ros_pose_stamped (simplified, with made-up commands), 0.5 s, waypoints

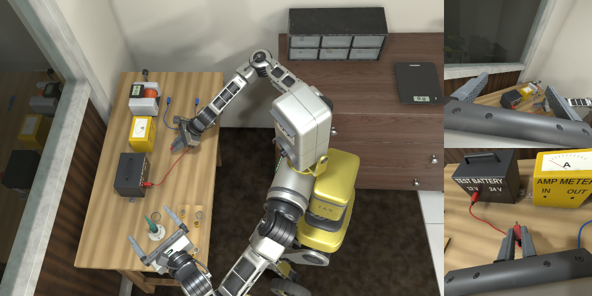R 556 -36 76, 56 45 -70, 62 -78 0, 13. L 359 377 454, 88 -48 -7, -47 -88 10, 110. Base. Camera -36 609 1503, 25 -43 -87, -92 -37 -8
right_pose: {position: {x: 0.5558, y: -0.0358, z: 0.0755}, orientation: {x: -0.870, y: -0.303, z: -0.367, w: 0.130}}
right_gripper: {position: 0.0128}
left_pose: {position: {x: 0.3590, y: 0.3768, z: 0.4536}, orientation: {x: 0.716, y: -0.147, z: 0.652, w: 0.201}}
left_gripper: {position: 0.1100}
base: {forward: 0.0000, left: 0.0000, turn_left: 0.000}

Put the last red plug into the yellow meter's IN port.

right_pose: {position: {x: 0.6133, y: -0.0603, z: 0.0559}, orientation: {x: -0.909, y: -0.145, z: -0.386, w: 0.063}}
right_gripper: {position: 0.0000}
left_pose: {position: {x: 0.3592, y: 0.3769, z: 0.4534}, orientation: {x: 0.716, y: -0.146, z: 0.652, w: 0.201}}
base: {forward: 0.0001, left: 0.0001, turn_left: 0.000}
